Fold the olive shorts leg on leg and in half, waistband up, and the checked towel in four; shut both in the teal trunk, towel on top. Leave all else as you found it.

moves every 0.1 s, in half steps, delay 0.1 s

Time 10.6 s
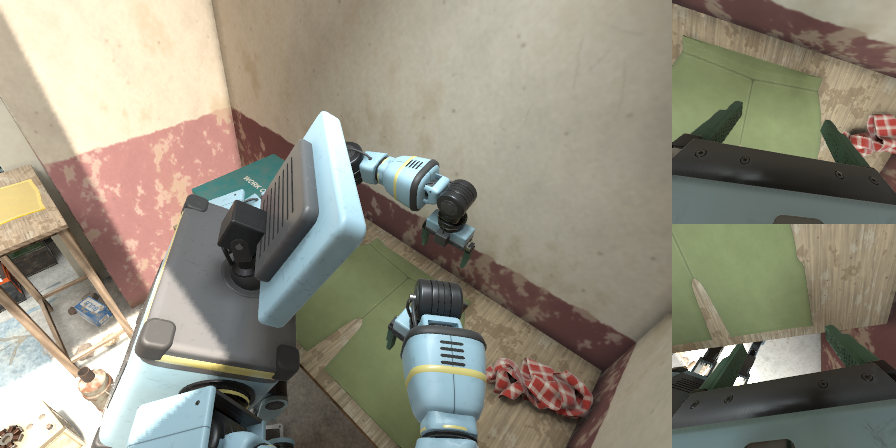C542 R543680339499600500574501432110e526632266 L578679421511599513573501432110e508633460

B505494485
hold
hold
hold
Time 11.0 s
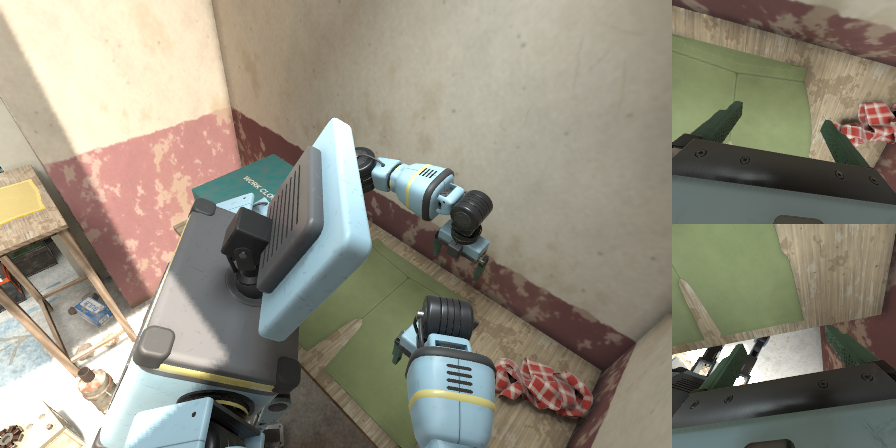C542 R544680332499600500571501430110e524632258 L582679413512598513571501429110e516633453

R499518497500500500495 L505518503500500500495 B500500499
R501538491500500500487 L515538502500500500487
R501554487 L521554503499500502500
R500560488500500500492 L522562506499500502492
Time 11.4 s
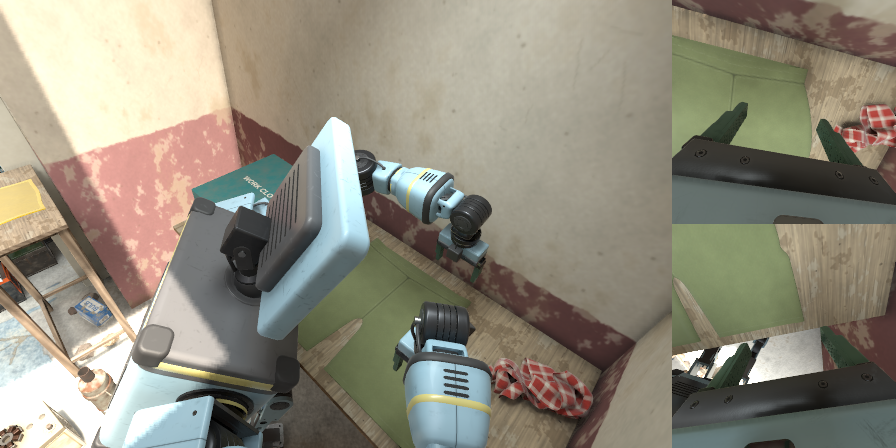C542 R544685331499600500571500430097e524634258 L584684413512599512571500429097e517635453

R498566487 L523568509
R499570486500502500490e500530484 L525572508500502500490e510534492
R499574486e499530483 L526576506497502501500e513532489
R499576486501500498492e499532486 L526576506497500501492
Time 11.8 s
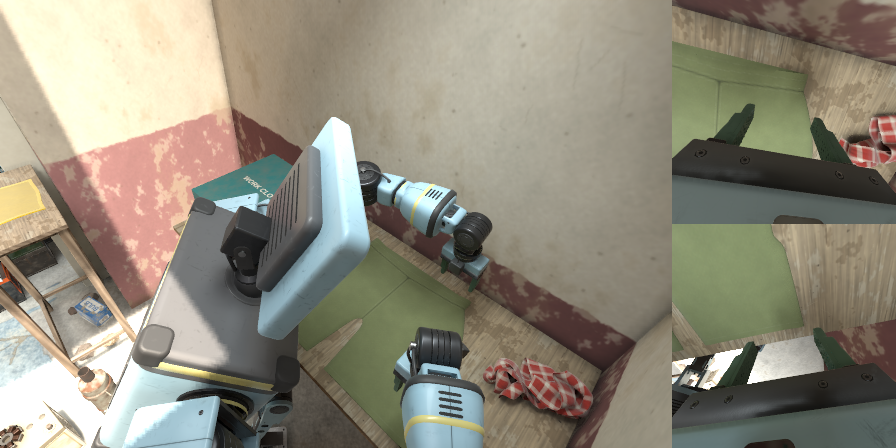C542 R544698329499600500570500429079e525641254 L589698415511599512570501429079e520643452

R499576486 L527576509
R499572486500502500492 L527572509500502500492
R498568487 L524570507
R500562488500500500495 L522564506497500501495
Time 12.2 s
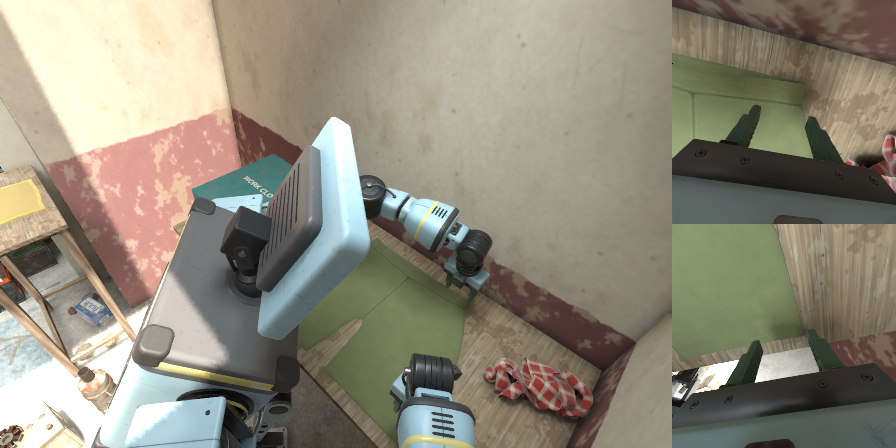C542 R544716325499600500570500428063e525649252 L596716417510599511570501429063e523652448

R500554488 L519554507
R499542490 L516542505
R499524495 L509524501
hold
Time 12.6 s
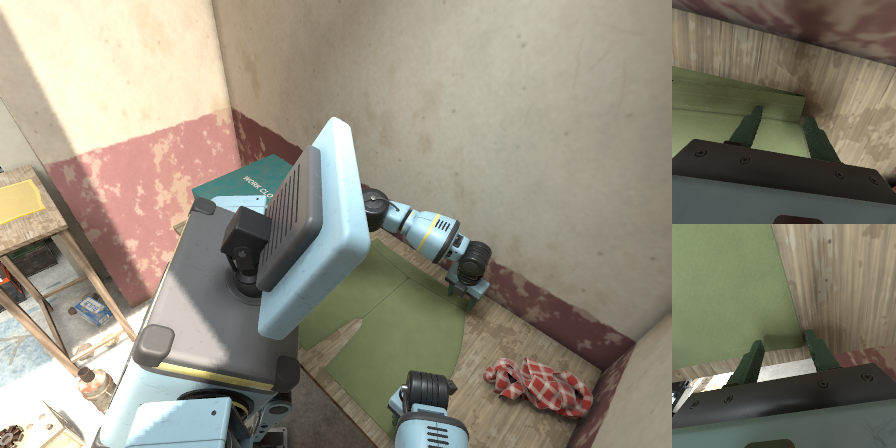C542 R543727323499600500570500429058e525656250 L600727418509599510570500429058e525660444

hold
hold
R501506503499500497500 L499506502
R501512503 L499512502
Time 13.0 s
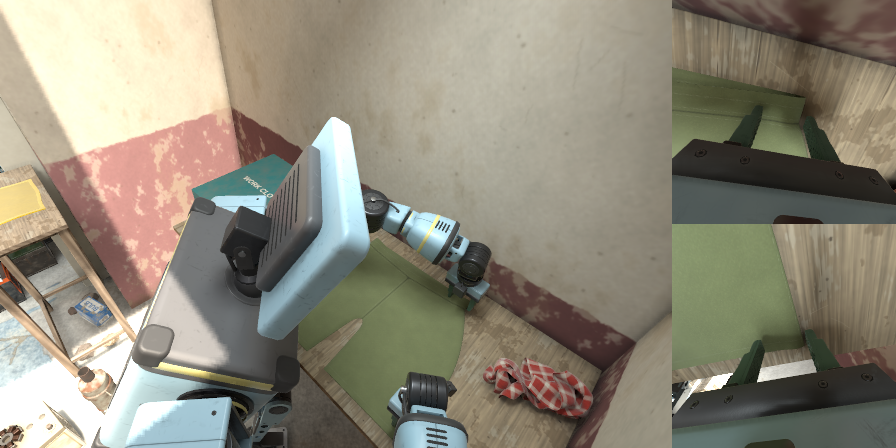C542 R543727323500600500570500429058e525656250 L600727418510599510570500429058e525660443

R501516503 L498516503
R501514503 L499516502
R500516504 L499516502
R501514503 L499514502
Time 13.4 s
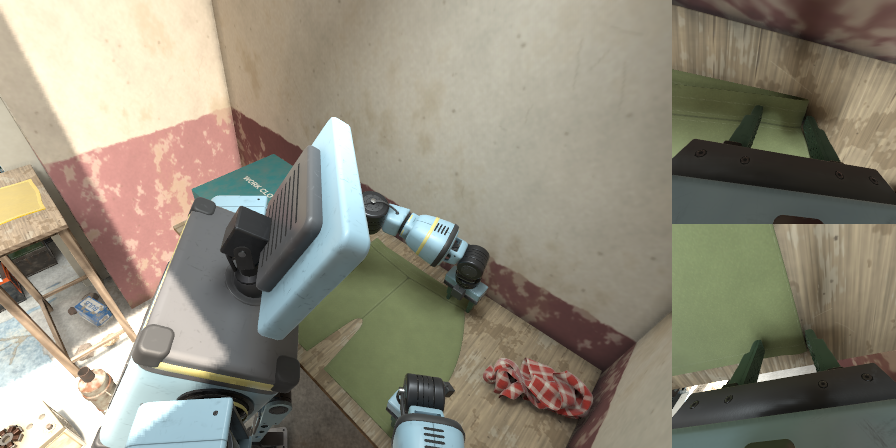C542 R543730324501600500570499429058e525658251 L600730419510599510570500429058e525662444

R502508501
L499514502
hold
hold
hold
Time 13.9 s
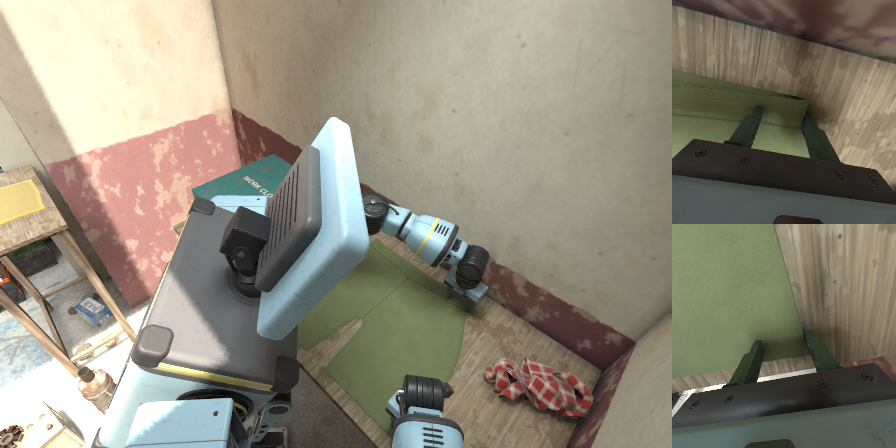C542 R543732324501600500570499429058e525659251 L600730419510599510570500429058e525662443

hold
R502500501
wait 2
R502506501 L498524503
R502508501502500501500 L496532502
R502506501 L496534502
L496534502498500499500
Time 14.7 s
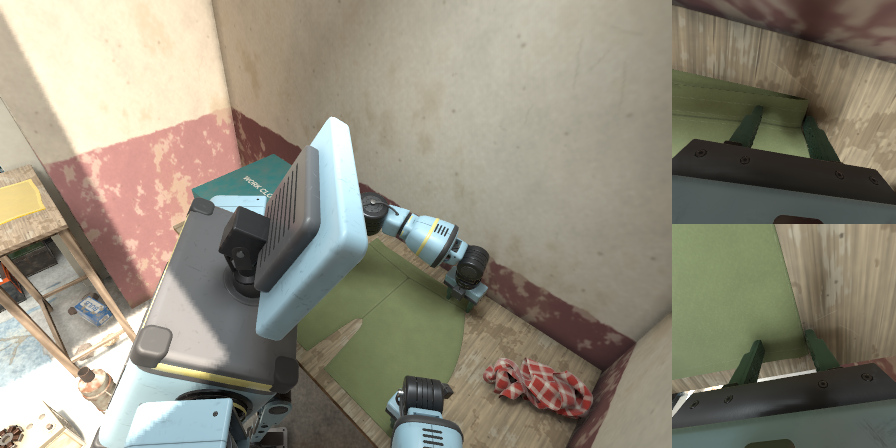C542 R543733324500600500570500429058e525659251 L599730419510599510570500429058e525663443

hold
R502504501
L498532503
L498526503
L498518503e497500510
L498516503
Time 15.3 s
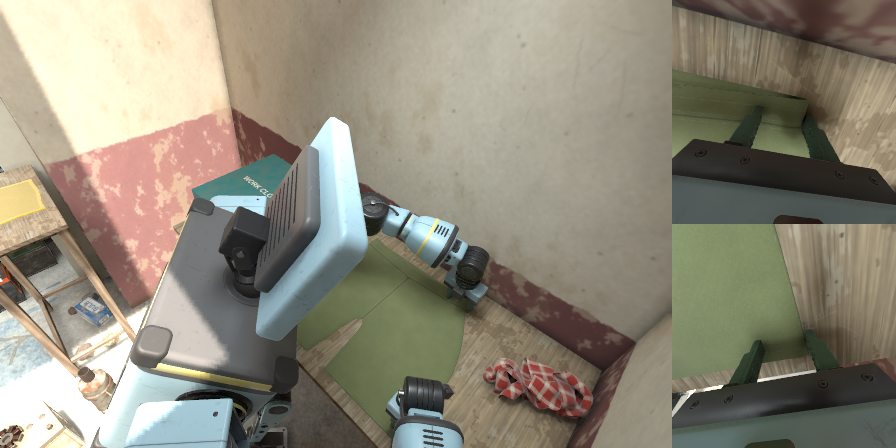C542 R543733324500600501570500429058e525659251 L599730419510599511570501429057e525663443

hold
hold
R500504504500500500490 L494512506498500499492
R496504507500500500490 L492510509498500499490
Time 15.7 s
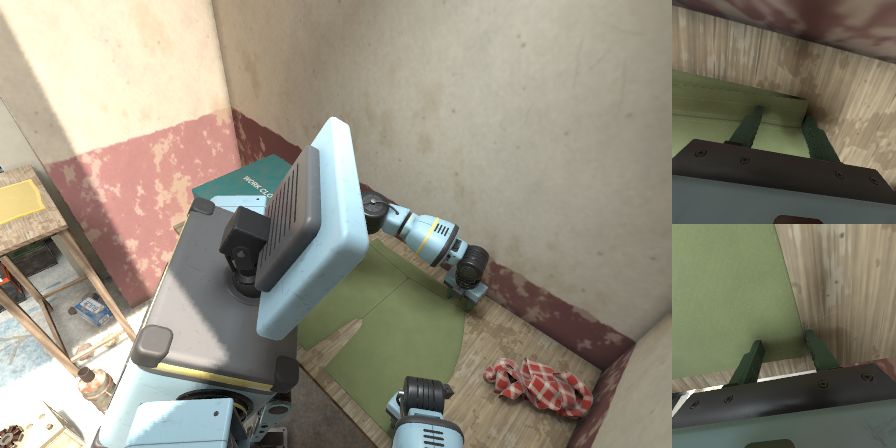C542 R544733324500600501570500429058e525659251 L599730419510599510570500429058e525662443

R496504507498502499493 L494508506498500499491
R494504506498500499490 L496510507500500500490
R494504506500500500490 L496510507498500499493
R495504504499500502490 L493510508498500499490
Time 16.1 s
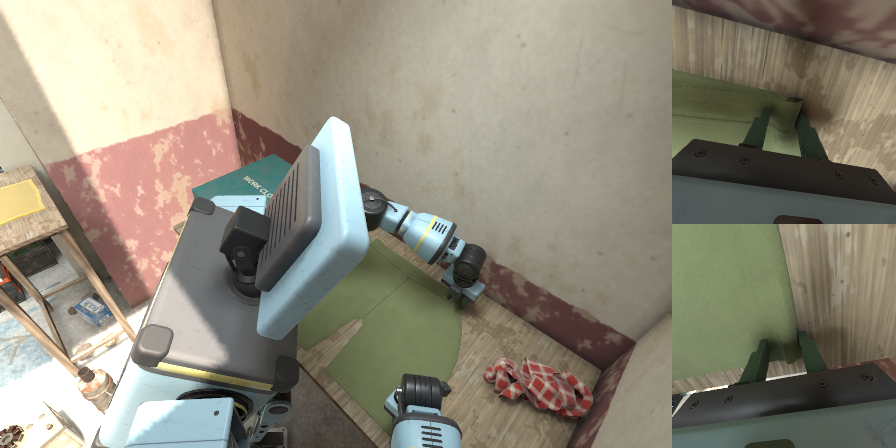C542 R542733325500600501570500428038e526659252 L598730420510599510570500429037e524661446

R494504506 L493510508
R494504506500500500490 L495510509500500500492
R493504508e503496506 L494510510
R494504506498500499494 L493510508500500500493
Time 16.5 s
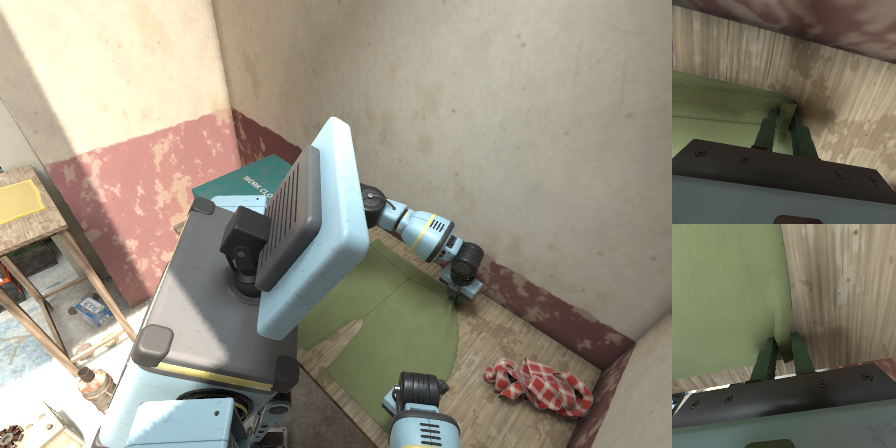C542 R541733327500600501570501428018e526659253 L597730422511599510570500429019e523661448

R494504506 L492510509
R494504506500500500494 L495510509500500500493
R493504508500500500494 L494510510499500502494
R494506506 L493510508
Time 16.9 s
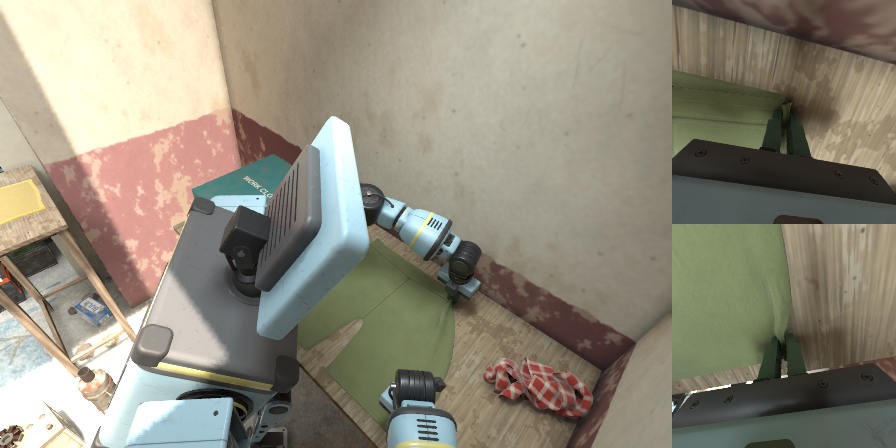C542 R540733328501600501569500428006e527659254 L596730423511599510570499429009e522660450

L494510506
L497510505502500501500
hold
hold
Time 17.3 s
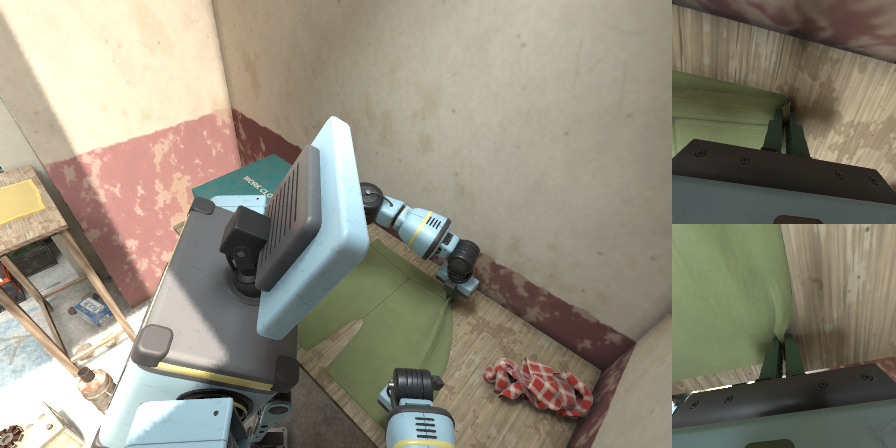C542 R540733329501600500569500428006e527659255 L595730423511599509570499429007e522660451

R496490502499500502500 L497502505
R494476506 L496492507500500500500
R492464509 L495482509
R489458510 L493474508
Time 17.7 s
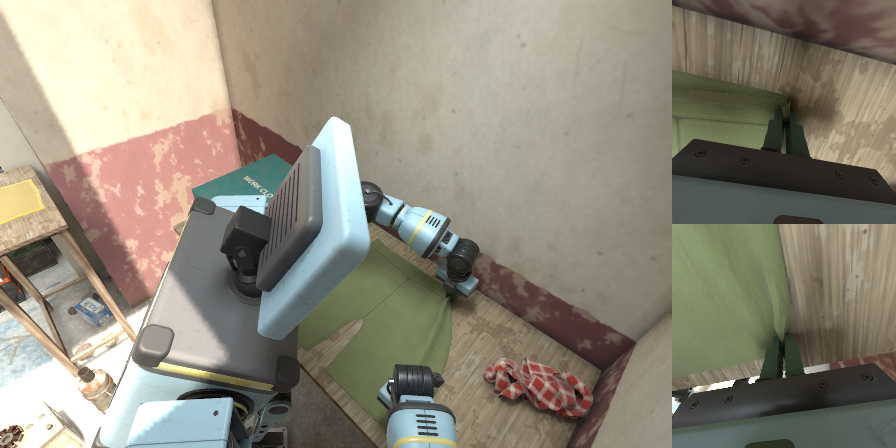C542 R539730329500600500569500428006e527658255 L594730424511599509570499429007e521660452

R488458512 L492472509501500498500
R487456513 L491472511
R482450519 L487470513500500496500
R476444525e507464520 L485466517501500491500e479472536
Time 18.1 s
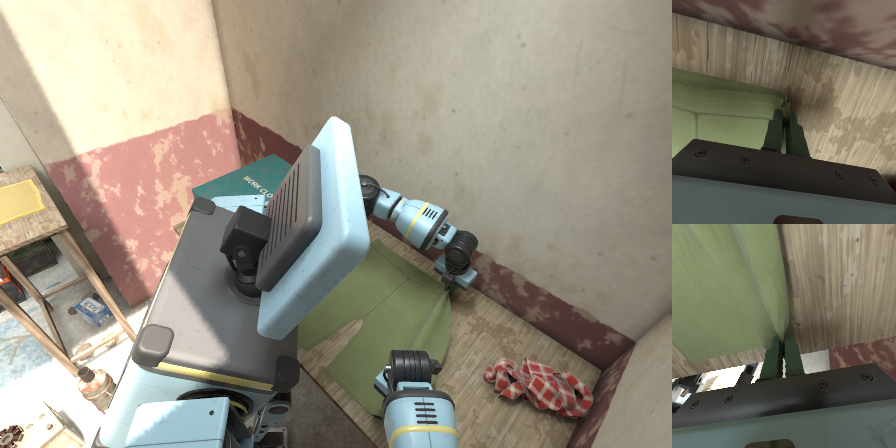C542 R536719332500600500569500428006e528653256 L592723426512599510570498429007e520657456

R469440533e509458528 L480464523498502487500
R464438537 L476462525495504485500
R463444539499498502500 L475464527493504484500
R463452539 L475468527492504482500
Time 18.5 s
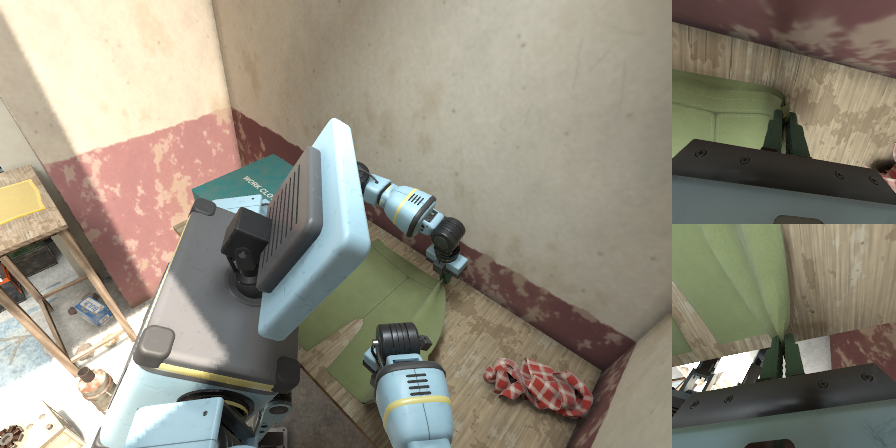C542 R529706339500600500570500428006e529645262 L587715431522597507568490427007e513652466

R464460537 L475476527494504483500
R466464538498500499500 L474480529493504484500
R466470538497500498500 L472482528493504484500
R466472538497500498500 L471484529493504484500
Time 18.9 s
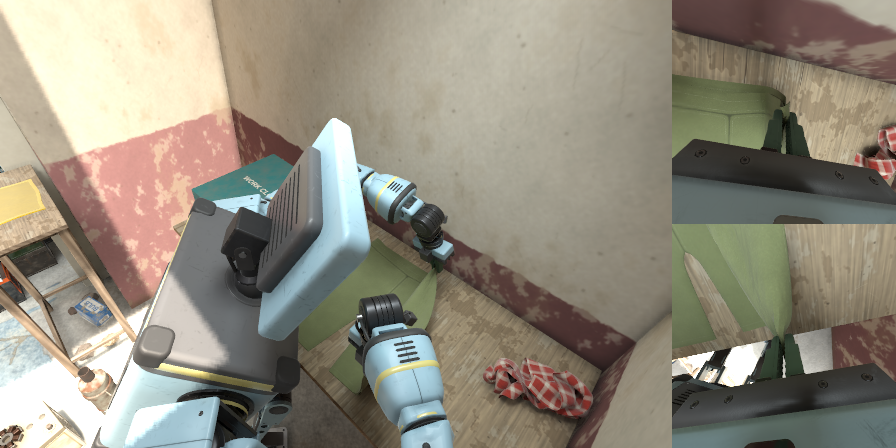C542 R521697348501600499570499429006e530639270 L581710437535594502564478426007e502651479

R464476537498500496500e501468554 L470484531493504484500e442500547
R464480537496500495500 L471486534493506484500
R464486537494500494500 L469492533490506485500
R467490536493502496500 L470496531492506486500
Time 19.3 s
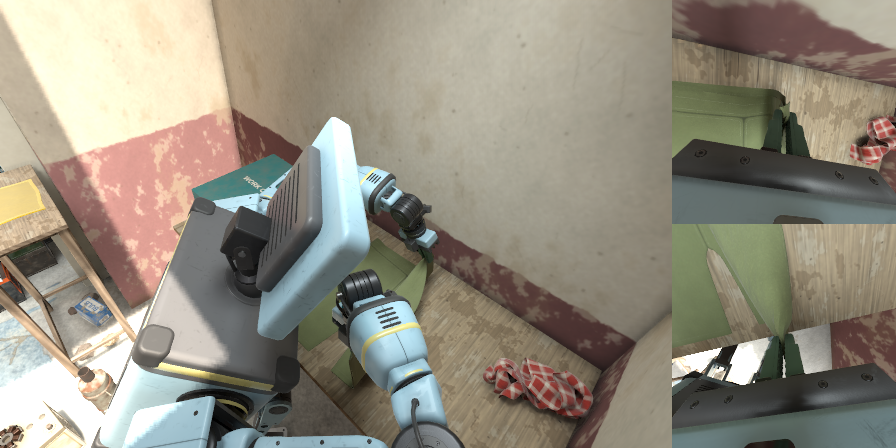C542 R514693355503600496570495429006e531632282 L576706443545589497558468425007e488651489

R480494523 L482496519496504491500
hold
hold
hold
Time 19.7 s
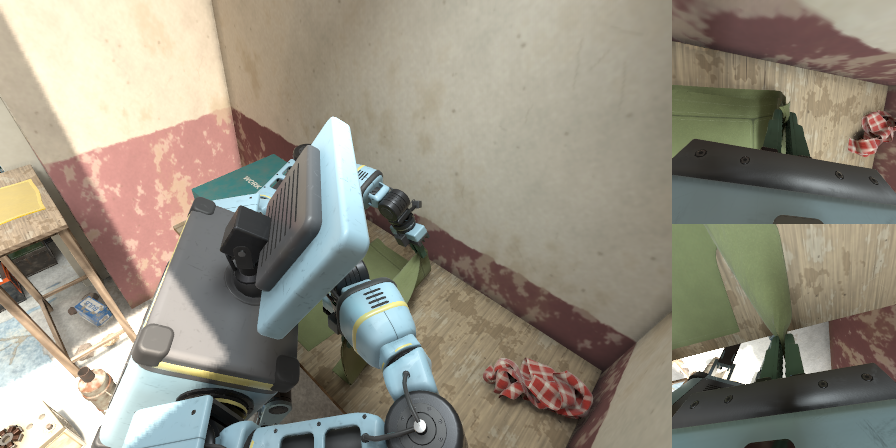C542 R509691360505600493569491428006e530629290 L571706447551585492553461425007e479653493

hold
hold
R498500499 L501502503
R498500499 L501502503
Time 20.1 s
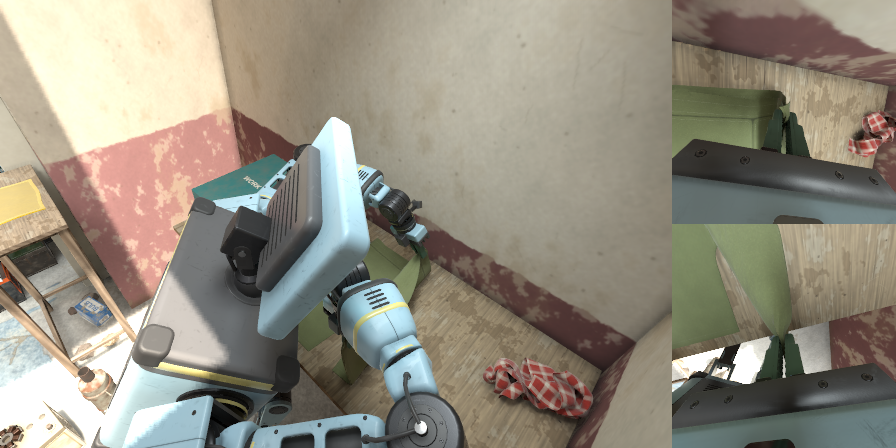C542 R509691360505600493569492428006e530630290 L571706447551586492554461425007e480653493

hold
R499500502
hold
hold
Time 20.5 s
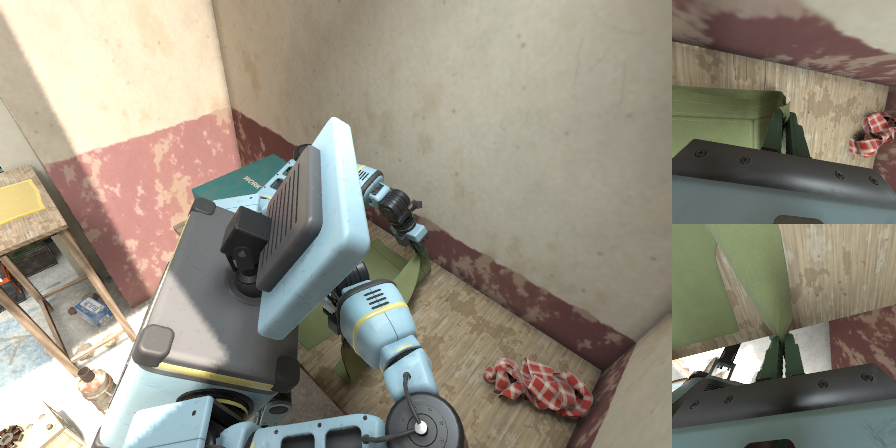C542 R509691360505600493569492428006e530630290 L571706447551586492554461425007e479653493

hold
hold
hold
hold
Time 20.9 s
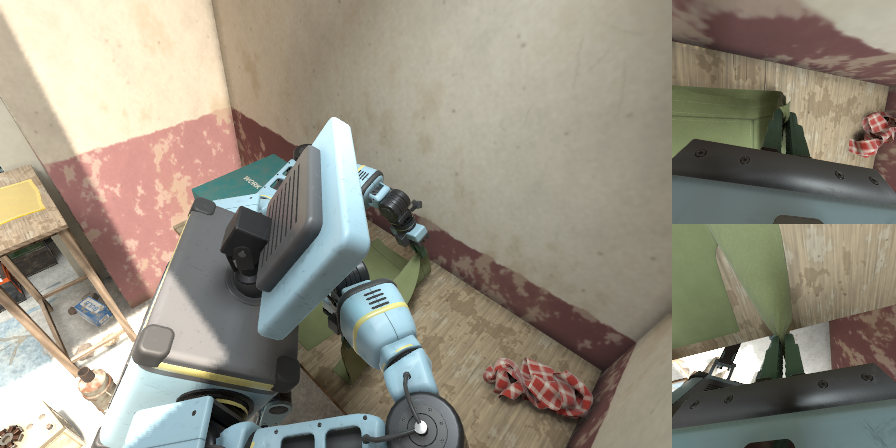C542 R509691360505600493569492428006e530630290 L571706447551586492554461425007e479653493

R496500502501512498500 L489502510496502495500
R493502508501524498500 L479504520491504492500
R489502510498528499500 L475504527489504491500
R489502510499528502500 L476502525490504489500
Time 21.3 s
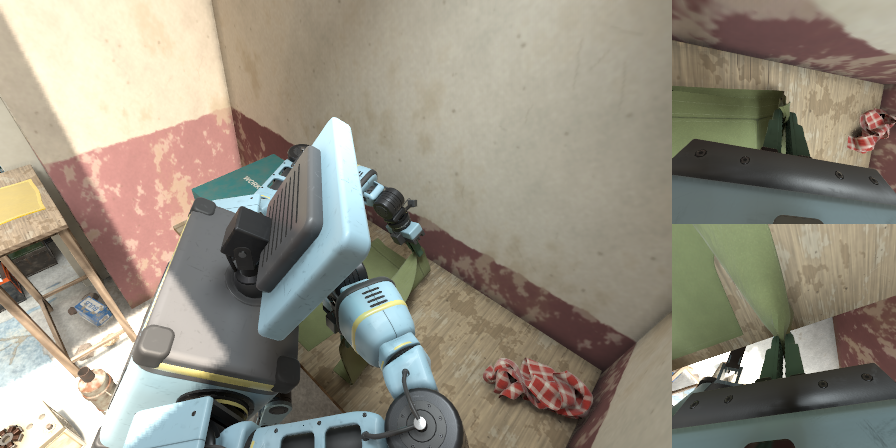C542 R508692361505600493560491421006e530629291 L568707450554583488551456426007e475655495

R492502509500528500500 L477502523492504490500
R492502509500528500500e495486513 L478504522492504493500
R494500506500518500500 L485502514494502494500
hold
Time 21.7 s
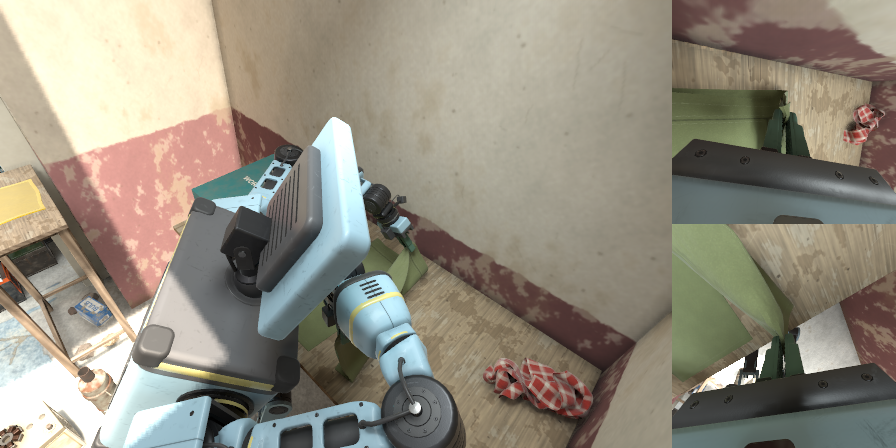C542 R506692363504600492543491410006e529627295 L563707455559579481546448428007e463657499

hold
hold
hold
hold
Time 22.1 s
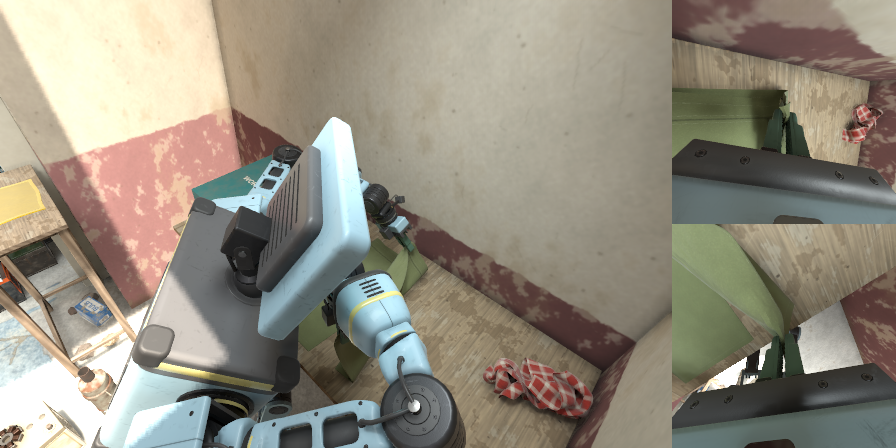C542 R506692363503600492542491410006e529627295 L563707455560578481545448428007e462658499

L501500498
hold
hold
hold
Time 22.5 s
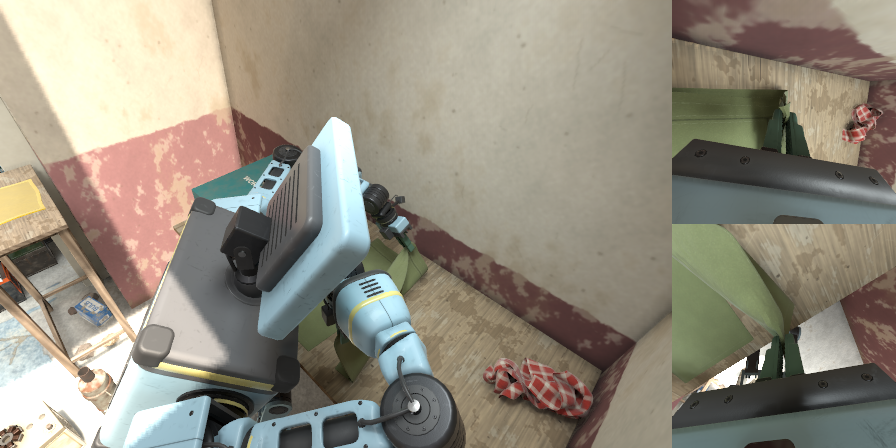C542 R506692363504600492542491410006e529627295 L563707455560578481545448428007e462658499

hold
hold
R501500498 L502500501
R503500499 L503500499 B499500500
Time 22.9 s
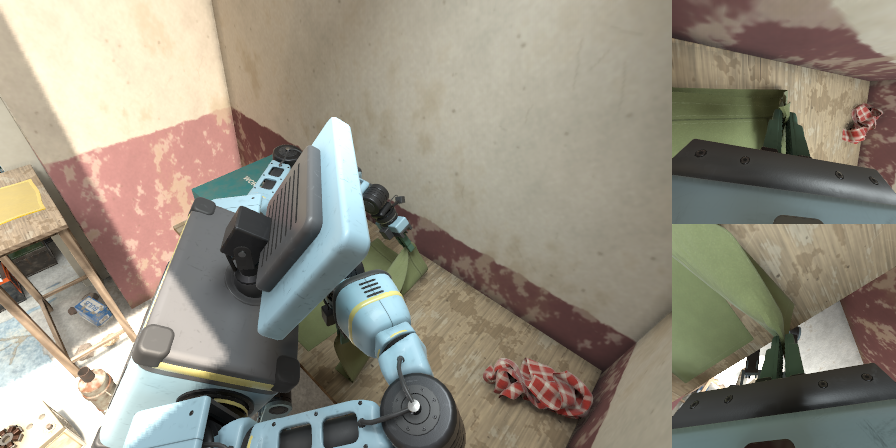C542 R506692363504600492542491410006e529627295 L563707455560578481545448428007e462658499

R504500498 L503500499 B498501500
R504500498 L503498499 B498502499
R505500499 L504500500 B497502499
R508500498 L505500499 B497502499
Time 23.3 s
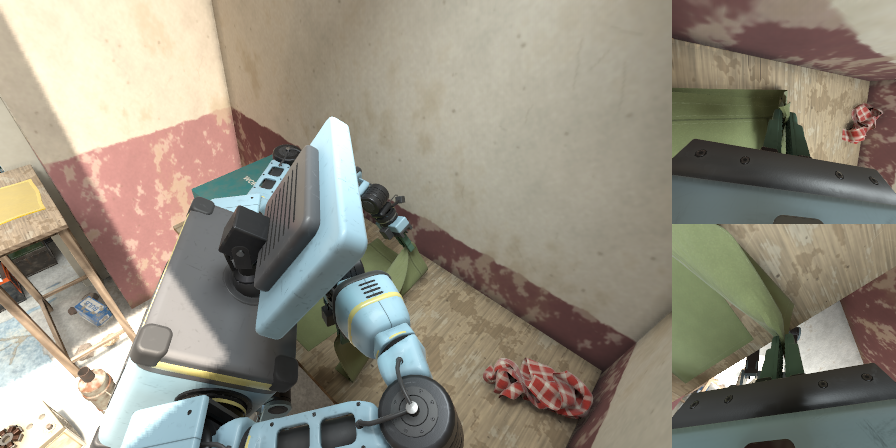C542 R506692362504600492542491410006e529627294 L563707455560578481545448428007e462657499

R506500497 L505500499 B496502498
R509500496500498500500 L508500498 B495503498
R509500496 L508500498 B495503498
R512498495 L508500498500498500500 B494503498
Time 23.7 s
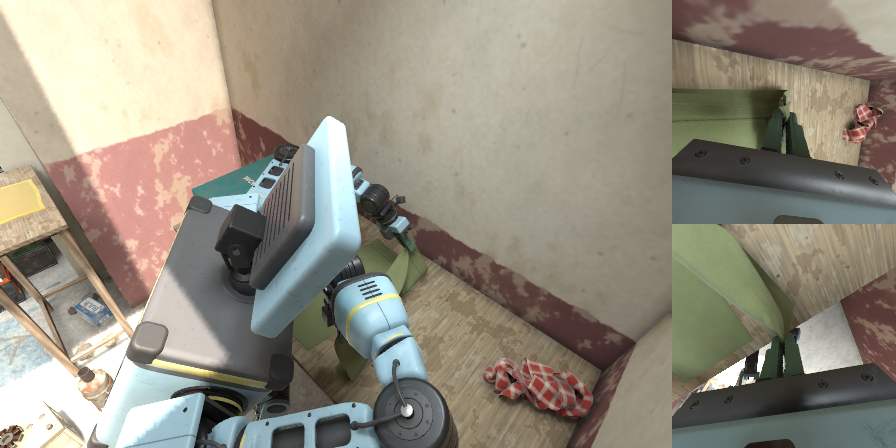C542 R506692362503600492543491410006e527627294 L563707455559578481545448427007e463657500

R515498495 L508500498 B494504498
R513500494 L509500496 B493505497
R512500495 L511500497 B493505497
R515500495500498500500 L511500497500498500500 B492505497
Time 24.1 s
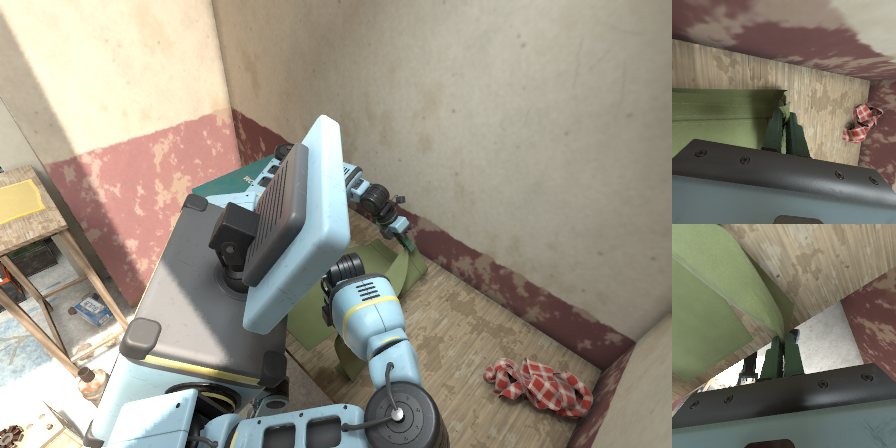C542 R506692363503600492542491410006e524628293 L563707455559578481545448427007e463657500

R518500492 L514498496 B492505497
R518500492500498500500 L514500496 B491505497
R517500494 L514500496500498500500 B491505497
R518500492 L514500496 B490506496
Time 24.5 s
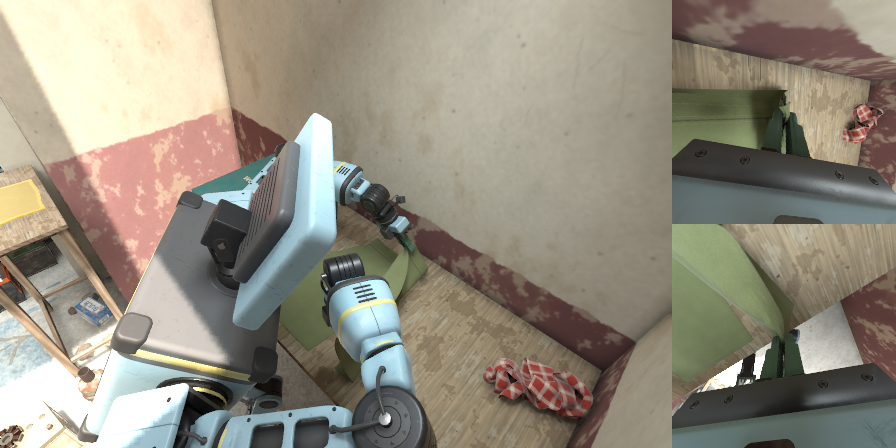C542 R507692363503600492543491410006e520629292 L563708455559578481545448428007e464657501

R521500492500498500500 L516500496 B490506496
R521500492 L516500496500498500500 B489507496
R521498492 L516498493 B489507496
R521498492498498499500 L516498496500498500500e518492492 B489507496
